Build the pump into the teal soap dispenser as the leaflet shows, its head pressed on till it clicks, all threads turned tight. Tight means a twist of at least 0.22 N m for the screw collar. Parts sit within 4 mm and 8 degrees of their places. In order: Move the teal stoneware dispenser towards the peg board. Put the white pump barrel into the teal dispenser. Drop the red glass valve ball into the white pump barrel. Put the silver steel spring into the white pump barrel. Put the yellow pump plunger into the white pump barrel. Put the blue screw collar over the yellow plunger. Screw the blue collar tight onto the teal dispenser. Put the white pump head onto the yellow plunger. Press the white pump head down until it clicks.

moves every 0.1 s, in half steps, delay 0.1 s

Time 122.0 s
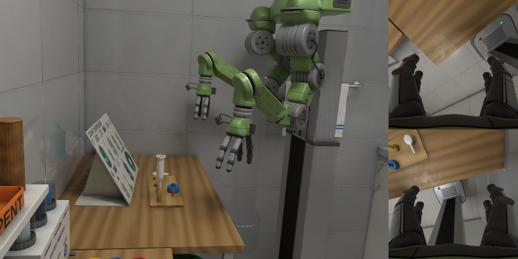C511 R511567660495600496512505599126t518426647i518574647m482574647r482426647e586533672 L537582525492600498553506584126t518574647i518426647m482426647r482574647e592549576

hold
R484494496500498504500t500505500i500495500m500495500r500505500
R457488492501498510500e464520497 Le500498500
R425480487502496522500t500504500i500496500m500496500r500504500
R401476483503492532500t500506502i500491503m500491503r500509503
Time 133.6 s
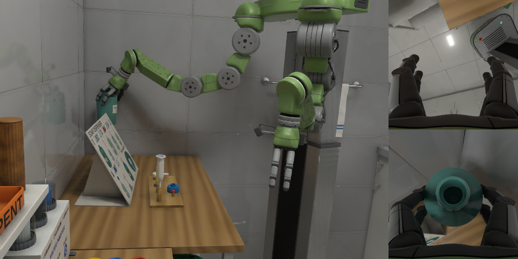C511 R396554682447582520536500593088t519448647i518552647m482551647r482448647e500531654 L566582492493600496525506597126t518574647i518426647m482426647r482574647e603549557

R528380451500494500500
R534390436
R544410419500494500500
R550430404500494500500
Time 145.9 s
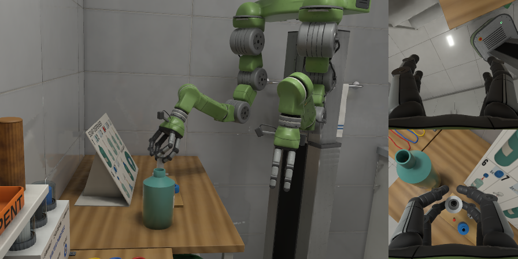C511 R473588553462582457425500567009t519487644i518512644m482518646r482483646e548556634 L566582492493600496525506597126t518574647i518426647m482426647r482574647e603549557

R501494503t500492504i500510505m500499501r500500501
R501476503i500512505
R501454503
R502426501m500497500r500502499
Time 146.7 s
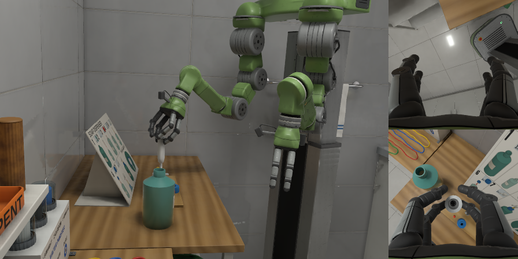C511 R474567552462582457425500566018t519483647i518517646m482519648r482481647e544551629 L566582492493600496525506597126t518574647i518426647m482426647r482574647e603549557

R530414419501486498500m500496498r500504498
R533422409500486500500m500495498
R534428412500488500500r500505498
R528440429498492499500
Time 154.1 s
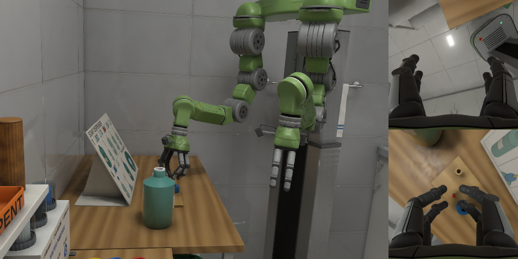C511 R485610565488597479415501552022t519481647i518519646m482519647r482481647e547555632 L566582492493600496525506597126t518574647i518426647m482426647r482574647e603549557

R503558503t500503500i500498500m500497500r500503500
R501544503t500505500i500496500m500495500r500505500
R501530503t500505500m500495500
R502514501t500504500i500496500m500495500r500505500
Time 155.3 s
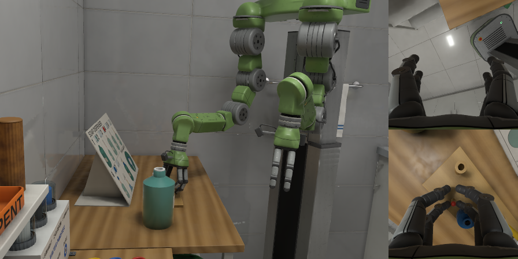C511 R485623565488597479415501552008t519488646i518512647m482513647r482487647e547558633 L566582492493600496525506597126t518574647i518426647m482426647r482574647e603549557

R502496501
R502480501
R501462503m500498499r500502499
R501436503
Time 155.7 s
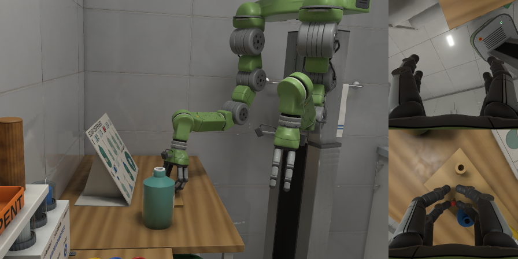C511 R485620565488597479415501552008t519488646i518512647m482513647r482487647e547557633 L566582492493600496525505597126t518574647i518426647m482426647r482574647e603549557

R501418498499500502500
R497408477494500504500m500497499
R492412453491502505500r500503499
R488422427488502508500
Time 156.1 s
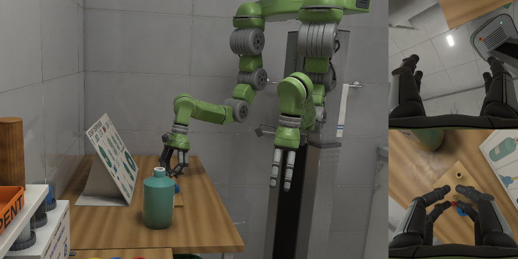C511 R484604562486596476415500552008t519488646i518512647m482513647r482487647e547555632 L566582492493600496525506597126t518574647i518426647m482426647r482574647e603549557

R485436413485502509500
R487444405483502508500
R487446405483502510500
R486442407482502512500
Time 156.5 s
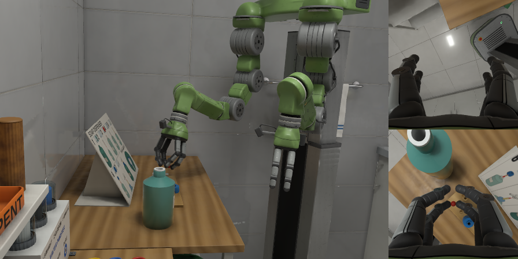C511 R481591543480592467416501554008t519488646i518512647m482513647r482487647e541552624 L566582492493600496525506597126t518574647i518426647m482426647r482574647e603549557

R485442409484502511500m500497499
R486444411485502509500r500504498
R487448414488502508500m500496499
R488458432491502505500
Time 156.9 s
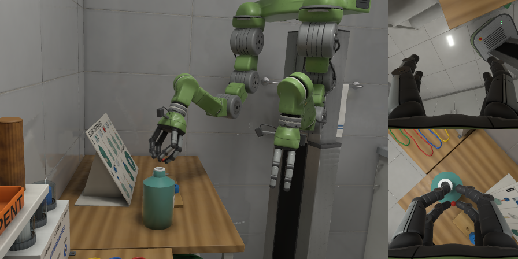C511 R478579523473587458417500555008t519488646i518512647m482513647r482488647e536548612 L566582492493600496525506597126t518574647i518426647m482426647r482574647e603549557

R492470453494500504500
R497484477
hold
hold
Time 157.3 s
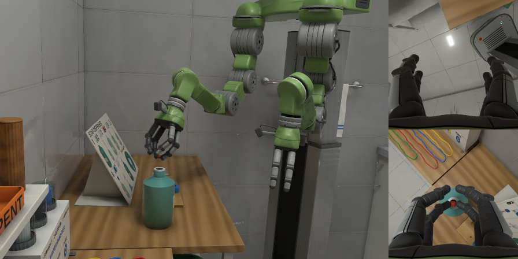C511 R476574514471585456417500555008t519488646i518512647m482513647r482488646e533544605 L566582491493600496525505597126t518574647i518426647m482426647r482574647e603549557

hold
Rr500504499
hold
Rm500495499
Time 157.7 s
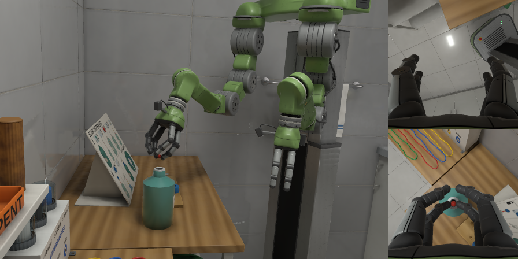C511 R476574514471585456417500555008t519488646i518512647m482513647r482488646e533544605 L566582492493600496525506597126t518574647i518426647m482426647r482574647e603549557

hold
Rr500504499
hold
R501500503
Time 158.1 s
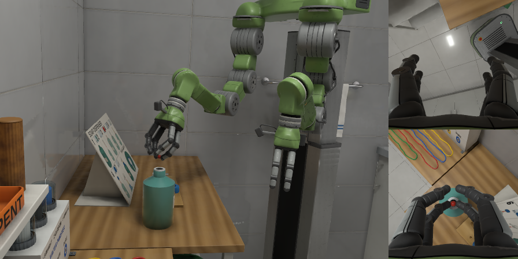C511 R476574514471585456417500555008t519488646i518512647m482512647r482487647e533544605 L566582492493600496525505597126t518574647i518426647m482426647r482574647e603549557

R503512503m500496498
R503526503
R503534503
R503530503t500497500i500503500m500499498r500502499
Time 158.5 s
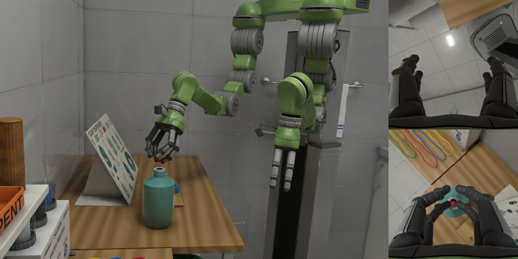C511 R476578514471585456417500555008t519488646i518512647m482512647r482487647e533545605 L566582492493600496525505597126t518574647i518426647m482426647r482574647e603549557

R503520503t500492500i500508500m500506498r500495499
Rt500491500i500509500m500508499r500493499
Rm500509499r500491499
Rm500506501r500494500
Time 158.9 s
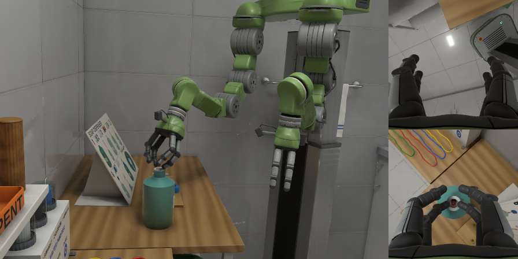C511 R477581514471585456417500555023t519480647i518519647m482518645r482483646e534546606 L566582492493600496525505597126t518574647i518426647m482426647r482574647e603549557

hold
Rr500499501
Rm500500501
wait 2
R500476504500502500500
R499458513500506500500
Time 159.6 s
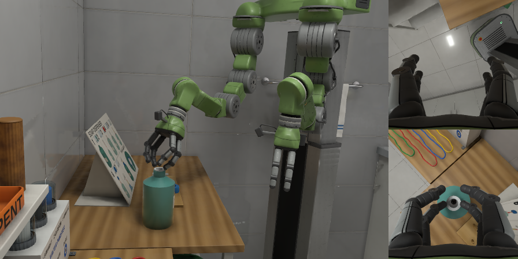C511 R476581514471585456417500555027t519478647i518521647m482522647r482478647e534546606 L566582492493600496525505597126t518574647i518426647m482426647r482574647e603549557

R496470544501516498500
R493504582503524499500
R491532603503532499500
R490548609502538501500
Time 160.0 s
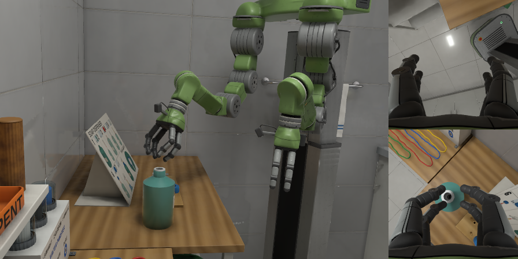C511 R475577523467585459423500563027t519478647i518521647m482522647r482478647e536547611 L566582491493600496525505597126t518574647i518426647m482426647r482574647e603549557

R489558611502542501500
R490558609501544503500
R489558606498544504500
R491558607498542506500
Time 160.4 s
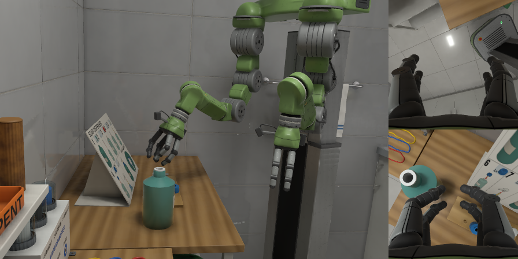C511 R473588545457585471444500583027t519478647i518521647m482522647r482478647e543554624 L566582492493600496525506597126t518574647i518426647m482426647r482574647e603549557

R492558605498536506500
R491554601497530507500
R493544582498520506500
R496530559499510502500
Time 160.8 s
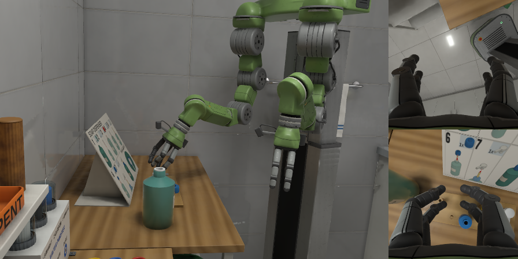C511 R470600567447583481467501594027t519478647i518521647m482522647r482478647e552558638 L566582492493600496525505597126t518574647i518426647m482426647r482574647e603549557

R497516532
hold
hold
hold
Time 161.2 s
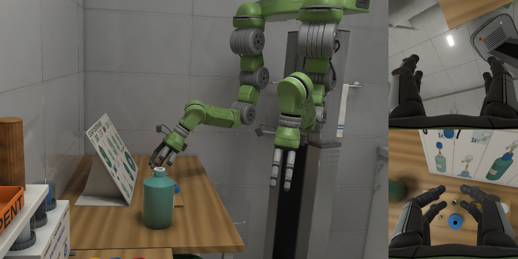C511 R469604575446582483471501596027t519478647i518521647m482522647r482478647e556559642 L566582492493600496525506597126t518574647i518426647m482426647r482574647e603549557

hold
hold
hold
R499516502
R499534502
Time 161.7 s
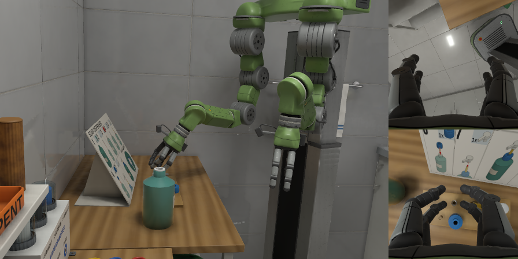C511 R469604575446582483471501596027t519478647i518521647m482522647r482478647e556559642 L566582492493600496525506597126t518574647i518426647m482426647r482574647e603549557

R502548501
R502552501t500503500i500497500m500497500r500503500
R500544500t500505500i500494500m500495500r500505500
R501532503m500495500r500505500
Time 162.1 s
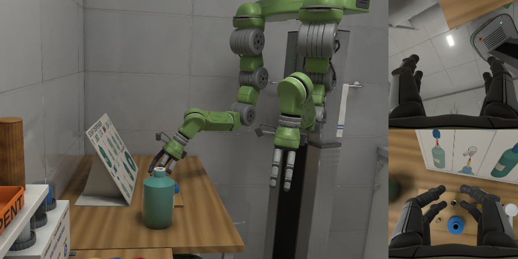C511 R469613575446582483471500596026t519479646i518521647m482521647r482479647e556560642 L566582492493600496525506597126t518574647i518426647m482426647r482574647e603549557

R503516503t500505500i500494500m500495500r500505500
R502504501t500501500i500498500m500499500r500501500
Rt500504499i500493498m500494498r500506498
Rt500507498i500489496m500489496r500511496
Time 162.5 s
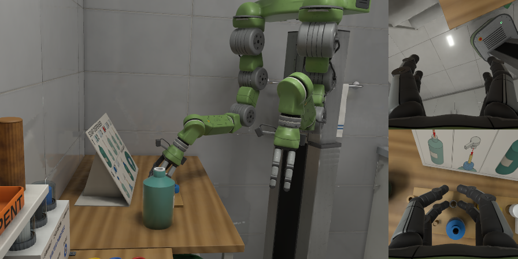C511 R469617575446582483471501596014t519485646i518515647m482516647r482484647e556561642 L566582492493600496525506597126t518574647i518426647m482426647r482574647e603549557

Rt500509497i500487495m500486495r500514495
Ri500491496
hold
Rt500496503i500509504m500499501r500501501
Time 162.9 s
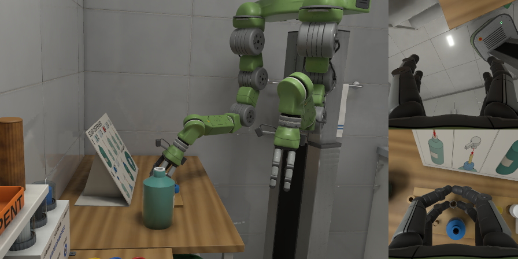C511 R469617575446582483471501596000t519491644i518504643m482514646r482486646e556561642 L566582492493600496525506597126t518574647i518426647m482426647r482574647e603549557

R501494503t500496502i500509504
R501478503
R500456500i500503501m500497500r500503500
R501428498500496500500t500499500r500504499
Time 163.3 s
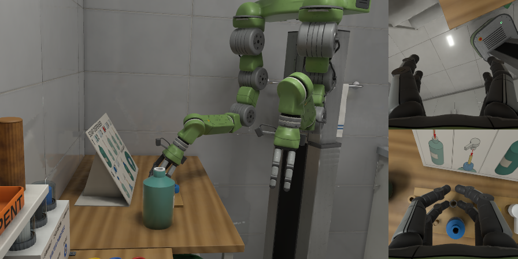C511 R469616575446582483471501596008t519488646i518512647m482515647r482485648e556561642 L566582492493600496525506597126t518574647i518426647m482426647r482574647e603549557

R503406493500492500500m500496499
R504396471500484500500r500504498
R505398448502478501500m500495498
R508416421502474501500r500505498
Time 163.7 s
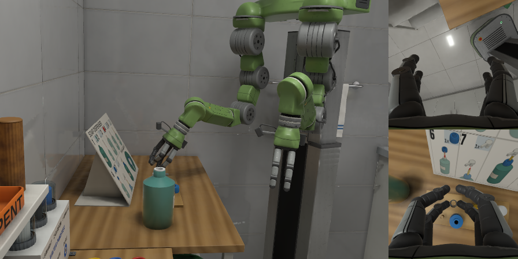C511 R469598572447582480465501594010t519487646i518513647m482515648r482485648e555558641 L566582492493600496525506597126t518574647i518426647m482426647r482574647e603549557

R512434401500470500500m500495498
R513450390498468499500m500495498
R512456387498468499500r500506498
R513458388500468500500m500494498
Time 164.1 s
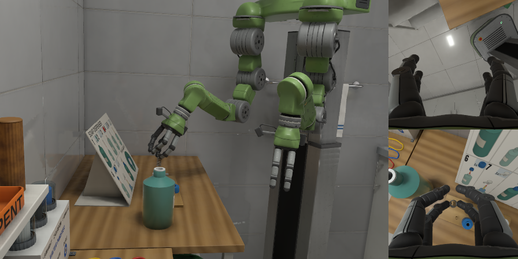C511 R471584553451582470447500585010t519487646i518513647m482514647r482485647e547555630 L566582492493600496525506597126t518574647i518426647m482426647r482574647e603549557

R513458388500470500500m500494497r500506497
R515460391498472499500r500507497
R514462397498478499500
R510470417498486499500
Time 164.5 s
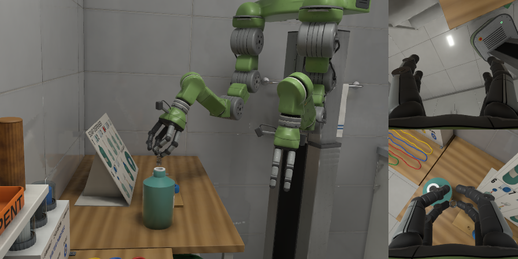C511 R474575529459582460430500572010t519487646i518513647m482514647r482485647e539549615 L566582492493600496525506597126t518574647i518426647m482426647r482574647e603549557

R508478440498492499500m500493498
R505488469r500508498
hold
Rr500508497
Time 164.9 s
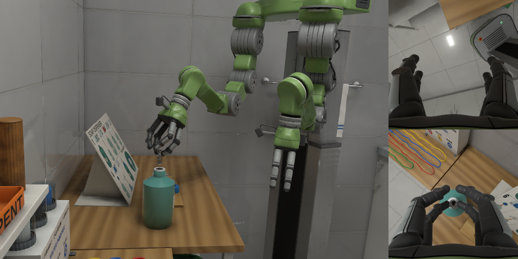C511 R476571515462582458425500566010t519487646i518513647m482514647r482486647e535544605 L566582491493600496525505597126t518574647i518426647m482426647r482574647e603549557

R500498504m500492497
Rr500508497
Rr500508497
Rm500491497
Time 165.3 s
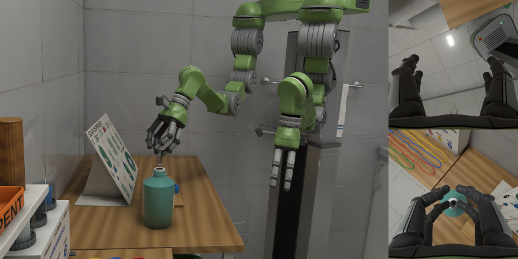C511 R476570515462582457425500566010t519487646i518513647m482515647r482486647e535544605 L566582492493600496525506597126t518574647i518426647m482426647r482574647e603549557

hold
Rr500509497
Rm500490497
R501500503
R503512503
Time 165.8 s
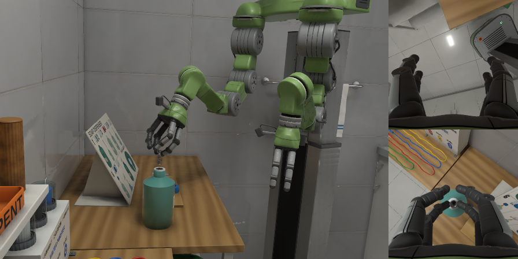C511 R476571515462582457425500566010t519487646i518513647m482514647r482486647e535544605 L566582492493600496525505597126t518574647i518426647m482426647r482574647e603549557

R505526504
R503534503
R501534503m500490496r500510496
R501532503
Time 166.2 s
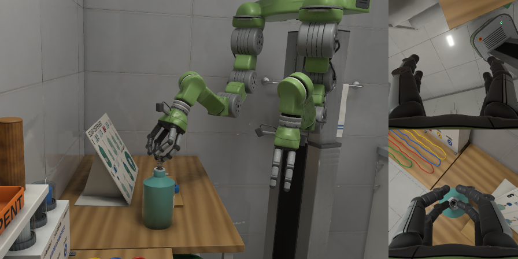C511 R476576515462582457425500566010t519487646i518513647m482514647r482486647e536546606 L566582492493600496525505597126t518574647i518426647m482426647r482574647e603549557

R501528503t500497500i500503500m500492496r500507496
R503518503t500492500i500509500m500499497r500501497
Rt500492500m500501497r500500497
Rm500502498r500499498
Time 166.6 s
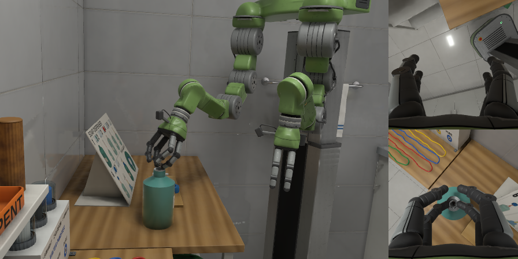C511 R476581515462582457425500566020t519482646i518517647m482515645r482485645e536548607 L566582492493600496525505597126t518574647i518426647m482426647r482574647e603549557

Rm500502499r500498499
Rm500503500r500497500
Rm500504502r500496502
Rm500504502r500496502
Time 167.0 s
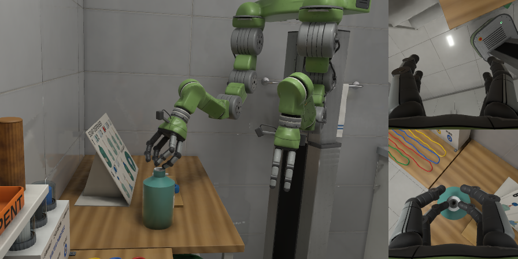C511 R476581515462582457425500566027t519478646i518522647m482517644r482483644e536548607 L566582492493600496525505597126t518574647i518426647m482426647r482574647e603549557

Rm500503502r500497502
Rm500502501r500498501
hold
R501494503
R500476504
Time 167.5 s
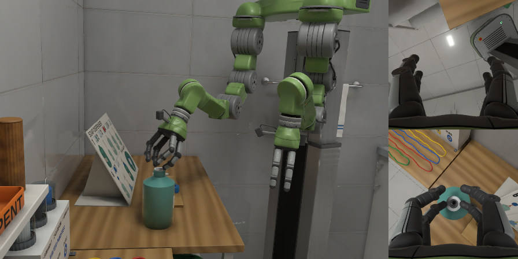C511 R476581515462582457425500566027t519478646i518522647m482521647r482479647e536548607 L566582492493600496525505597126t518574647i518426647m482426647r482574647e603549557

R499458513500502500500
R495466548500508500500
R491494587500512500500
R487520610500516500500
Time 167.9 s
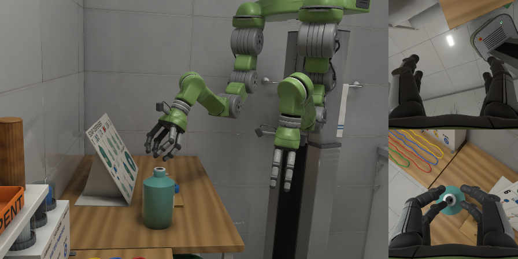C511 R475576521461582458428501569027t519478646i518522647m482521647r482479647e537547609 L566582491493600496525505597126t518574647i518426647m482426647r482574647e603549557

R486534618503518499500
R486542618503520499500
R487546616502522501500
R487548616502522501500
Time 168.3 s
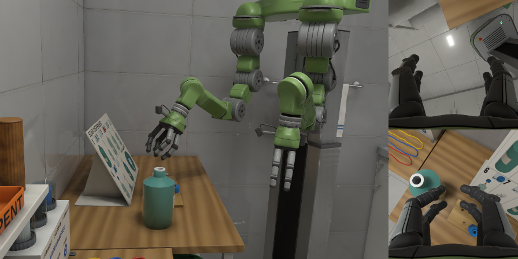C511 R472582545457583464437501578027t519478646i518522647m482521647r482479647e543553624 L566582492493600496525506597126t518574647i518426647m482426647r482574647e603549557

R487546616502522501500
R489544617500522500500
R489546617499520502500
R488544614501518503500
